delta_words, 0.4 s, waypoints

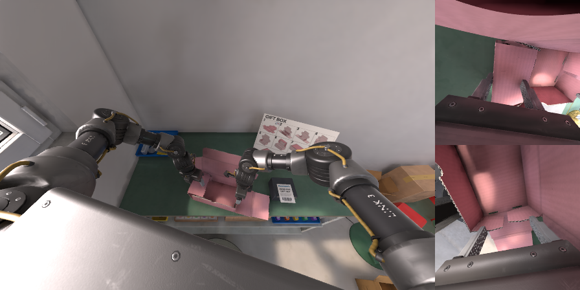R 119 750 285, 0 100 1, 28 -1 96, 91. L -110 753 343, 21 98 -5, 91 -21 -35, 57. Base. Camera 1626, 0 78 63, 100 0 0

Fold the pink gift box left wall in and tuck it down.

R right 2 down 12 near 1 tipaway 0 close 3 L right 5 down 36 away 7 tipaway 9 tipleft 2 close 17
